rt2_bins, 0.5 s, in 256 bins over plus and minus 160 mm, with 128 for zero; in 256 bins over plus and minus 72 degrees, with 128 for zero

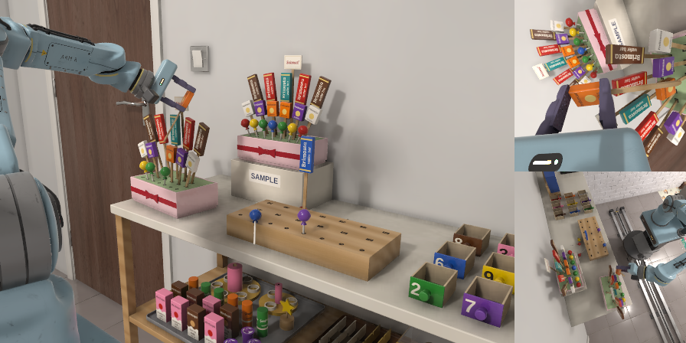R 628 348 282, 72 -46 -52, -47 23 -86, 41. Base. Camera -94 -470 391, 76 61 -25, 63 -78 1

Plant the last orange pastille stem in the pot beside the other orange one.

0 135 202 97 105 80 163 130 128 128 128
